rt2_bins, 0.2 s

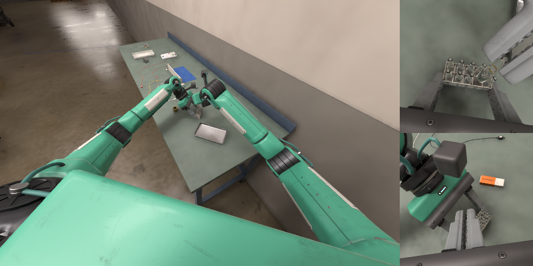R 685 184 121, 52 47 -71, 68 -73 1, 4. L 700 193 22, -2 -63 -77, -100 3 0, 63. Camera 129 22 574, 60 16 -78, 26 -97 0

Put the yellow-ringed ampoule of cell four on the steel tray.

0 120 120 154 128 128 128 242 128 128 128 128 128 128 114
